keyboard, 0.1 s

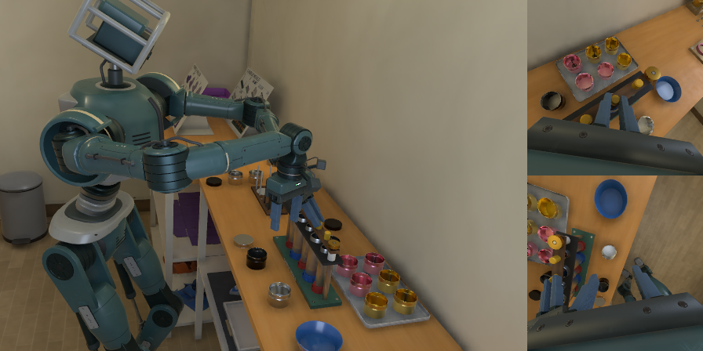R 104 568 995, 0 100 -1, -69 0 -72, 60. L 205 632 1121, 56 77 -30, -48 1 -87, 14. Base. Camera 830, 4 41 91, 100 -9 0

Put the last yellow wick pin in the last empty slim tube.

L> z10
